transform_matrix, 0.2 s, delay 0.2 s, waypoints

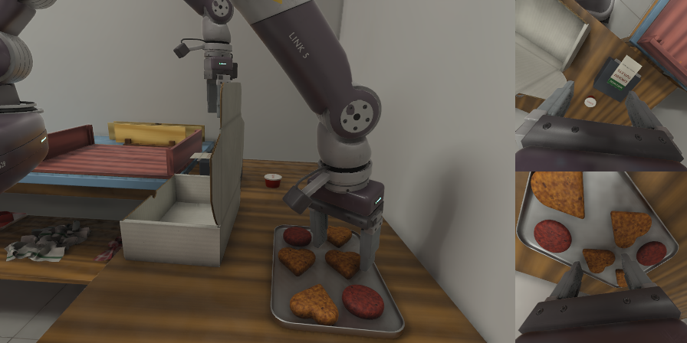R 601 -232 39, 20 10 -97, -41 91 1, 71. L 499 167 211, 0 0 -100, 0 100 0, 94. Base. Camera 326 -541 284, 36 88 -30, 93 -36 4
right matrix: -0.891 -0.406 0.203 0.601 -0.394 0.914 0.096 -0.232 -0.224 0.006 -0.974 0.039; gripper: 0.071
left matrix: -1.000 0.000 -0.002 0.499 0.000 1.000 0.000 0.167 0.002 0.000 -1.000 0.211; gripper: 0.094
base: 0.000 0.000 0.000

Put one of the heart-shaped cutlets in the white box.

right matrix: -0.892 -0.404 0.203 0.600 -0.394 0.915 0.091 -0.232 -0.223 0.001 -0.975 0.019; gripper: 0.066
left matrix: -1.000 0.000 -0.001 0.498 0.000 1.000 0.000 0.168 0.001 0.000 -1.000 0.212
base: 0.000 0.000 0.001
